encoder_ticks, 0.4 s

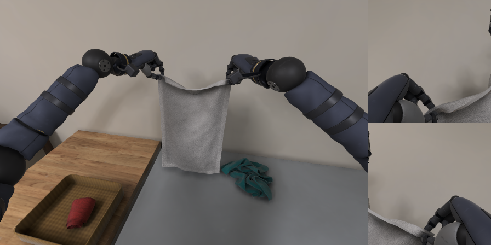R joints 83 35 -57 94 37 -54 41, 713 -108 1294, 64 21 -74, 71 23 67, 0, tips 16 40 123, 16 57 125, 7 45 63, -10 43 56, -22 42 51. L joints 82 35 -52 75 74 -41 -1, 749 135 1294, 55 -37 -75, -61 42 -67, 0, tips 15 -40 123, 16 -56 125, 7 -45 62, -10 -43 56, -22 -42 51. Torso joints 744. Base. Head 4 32. Camera 140 6 1477, 85 6 -53, 7 -100 0
2989,2442,1403,3112,2472,1429,2516,0,16,40,123,16,57,125,7,45,63,-10,43,56,-22,42,51,2986,2441,1456,2902,2890,1577,2039,0,15,-40,123,16,-56,125,7,-45,62,-10,-43,56,-22,-42,51,744,0,0,2048,2093,2413

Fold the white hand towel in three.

2947,2454,1403,3126,2439,1455,2529,0,17,52,119,19,43,119,7,44,63,-11,42,56,-22,42,51,2948,2449,1458,2909,2888,1606,2023,0,17,-52,119,18,-42,119,7,-45,62,-10,-43,56,-21,-42,51,743,0,0,2048,2093,2413
